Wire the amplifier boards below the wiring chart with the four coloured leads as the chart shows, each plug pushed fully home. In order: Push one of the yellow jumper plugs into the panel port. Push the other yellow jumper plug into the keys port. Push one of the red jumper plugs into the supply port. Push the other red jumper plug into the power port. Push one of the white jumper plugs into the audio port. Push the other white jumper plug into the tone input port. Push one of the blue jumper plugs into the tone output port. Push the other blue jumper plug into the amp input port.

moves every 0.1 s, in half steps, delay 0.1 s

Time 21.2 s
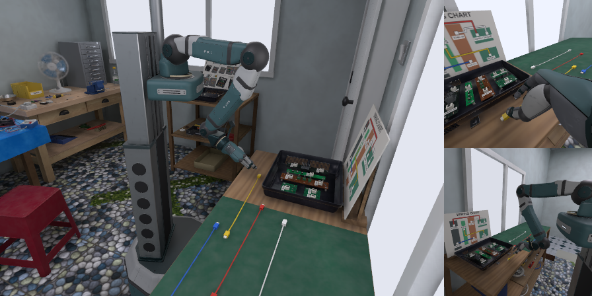C525 R534630488575564517522500402015t515525625i515568626m506544575e528525481

R500500500500500500500
hold
R504502501500498500500
R520512508499492504500
R536526515497484511500
R544538521496480513500
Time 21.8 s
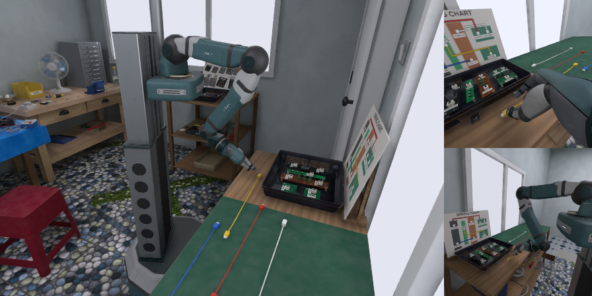C525 R536632489573565518524500403015t515525625i515568626m506544575e529525482

R543544522496480513500
R526538517497488509500
R504524510
R489512509
R482502510500500500500
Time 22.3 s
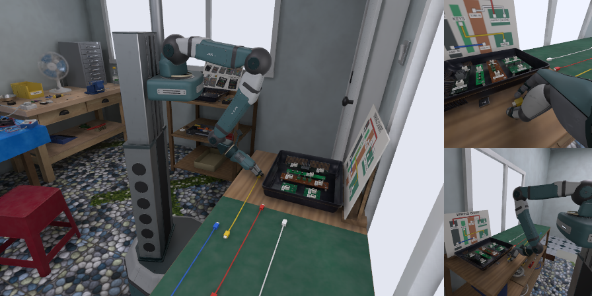C525 R543642494565572525536500407015t515525625i515568626m506544575e533528489

R482498510499498501500
R485494507497496506500
R494484503495490514500
R504474499489484523500
R507472498483478526500
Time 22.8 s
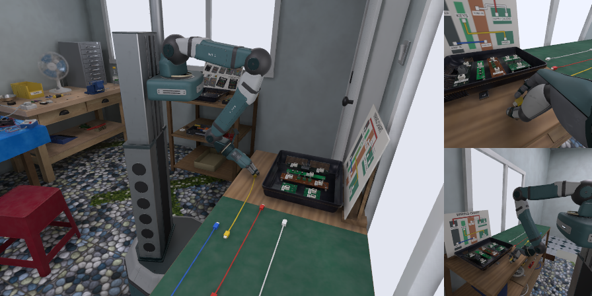C525 R540640495558577526541499409015t515525625i515568626m506544575e533521489

R506476500479472527500
R506482500475468526500
R506486500473466524500
R504488501475466523500
R503488503473464522500
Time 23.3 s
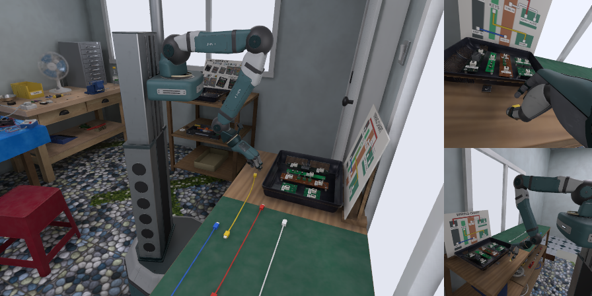C525 R540635495531593519566493425015t515525625i515568626m506544575e532506490

R501488501475464520500
R501490501475464520500
R503490503475464520500
R503490503476462519500
R503490503478462520500
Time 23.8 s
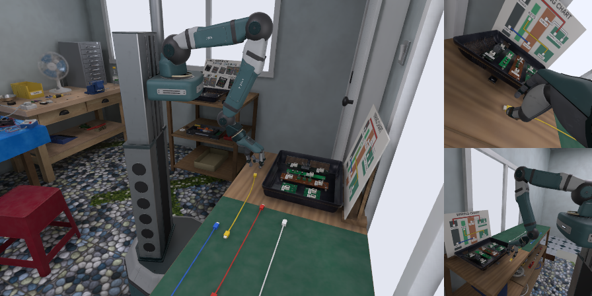C525 R540633494511599503587492451015t515525625i515568626m506544575e532499493

R501492501479464519500
R501492501482468516500
R500494503486476512500
R501496501493488504500
R500500500499496501500
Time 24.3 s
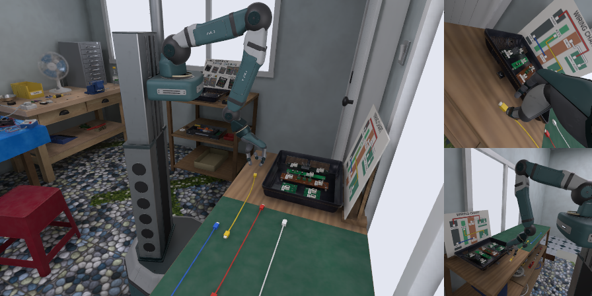C525 R540631494497599485598500482015t515525625i515568626m506544575e531492496

hold
R500500500
R500502500500500500500
R500510497494492500500
R503522494487486502500
